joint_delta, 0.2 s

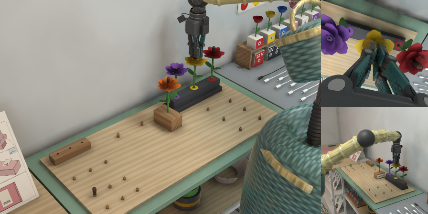R joints 139 46 41 94 -59 -79 34, 763 -366 238, 0 0 -100, -7 -100 0, 6. Torso joints 548. Base. Camera -335 905 1126, 59 -58 -57, -70 -72 0

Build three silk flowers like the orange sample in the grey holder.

R499501499502498504500494 B500500500
